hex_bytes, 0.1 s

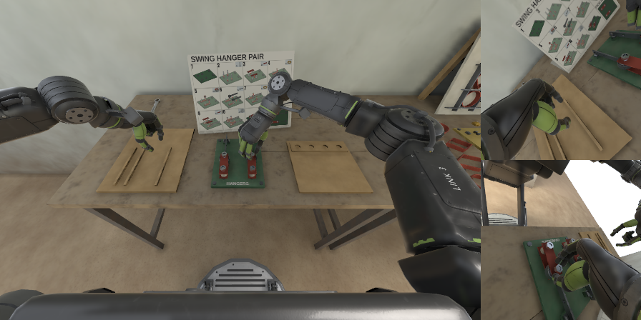R 43 410 375, -4 100 -1, -75 -4 -66, 21, tips 15 29 124, 24 65 125, 7 65 125, -10 40 66, -22 39 59. L -266 350 366, 0 100 0, -26 0 -97, 22, tips 15 -21 124, 15 -72 125, 7 -44 74, -10 -40 66, -21 -39 59. Base. Head 0 50. Camera 463, 0 77 64, 100 0 0

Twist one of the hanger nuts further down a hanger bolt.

7FA7FD7FD7FD8105B6C6F800800800800800800800800800800800800800800800800800800800800800C74800800800800800800800800800800800800800800800800800800800800
